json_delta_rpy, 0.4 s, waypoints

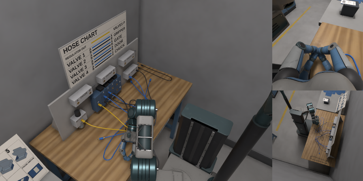R 40 -309 55, 77 28 -58, -13 -81 -57, 4, tips 0 -11 152, 6 0 149, 0 11 153, -9 0 152. Base. Camera 506 41 1146, -62 -39 -69, -54 84 1

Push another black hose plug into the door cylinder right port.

{"arm": {"position": {"x": -7.5, "y": 8.3, "z": -23.8}, "rotation": {"roll": 0.4, "pitch": 1.1, "yaw": 1.2}, "grip": 0.00, "thumb": {"thumb_x": 0.0, "thumb_y": -7.0, "thumb_z": 2.2}, "index": {"index_x": 8.0, "index_y": 0.0, "index_z": 3.0}, "middle": {"middle_x": 0.0, "middle_y": 0.9, "middle_z": -2.0}, "ring": {"ring_x": -5.0, "ring_y": 0.0, "ring_z": 0.0}}}
